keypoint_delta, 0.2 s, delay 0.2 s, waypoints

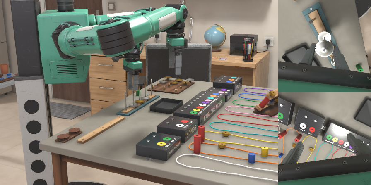R 131 324 1478, 0 100 0, -12 0 99, 110. L -38 461 1726, 0 100 0, -46 0 89, 44. Base. Camera 569, -1 27 96, 100 2 0

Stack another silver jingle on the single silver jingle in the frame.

R501500500499500501499499501 L500516500504500492496500508 B500500500
